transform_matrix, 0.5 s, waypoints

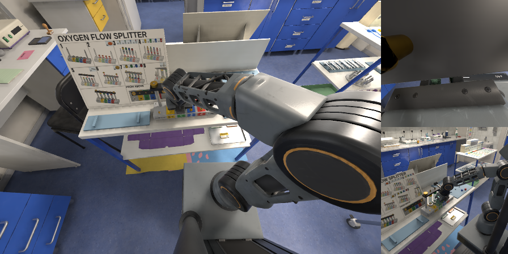R 370 206 62, 34 3 -94, 10 -100 0, 18. Base. Camera 8 166 495, 52 -1 -86, -1 -100 0
matrix: 0.935 0.096 0.341 0.370 0.090 -0.995 0.033 0.206 0.343 0.000 -0.939 0.062; gripper: 0.018
base: 0.000 0.000 0.000

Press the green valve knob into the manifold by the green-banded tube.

matrix: 0.932 0.096 0.349 0.370 0.093 -0.995 0.024 0.206 0.350 0.010 -0.937 0.054; gripper: 0.000
